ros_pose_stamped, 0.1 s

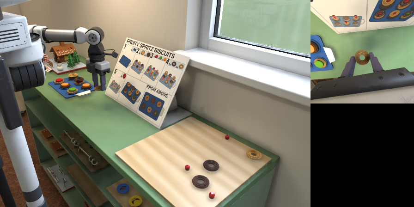R 578 74 95, -1 0 -100, -6 -100 0, 42. Camera -80 -787 560, 69 56 -46, 64 -77 0
pose: {position: {x: 0.5780, y: 0.0743, z: 0.0947}, orientation: {x: -1.000, y: 0.028, z: 0.006, w: 0.001}}
gripper: {position: 0.0420}

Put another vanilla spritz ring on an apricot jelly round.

pose: {position: {x: 0.5960, y: 0.1263, z: 0.0947}, orientation: {x: -1.000, y: -0.006, z: 0.006, w: 0.001}}
gripper: {position: 0.0404}
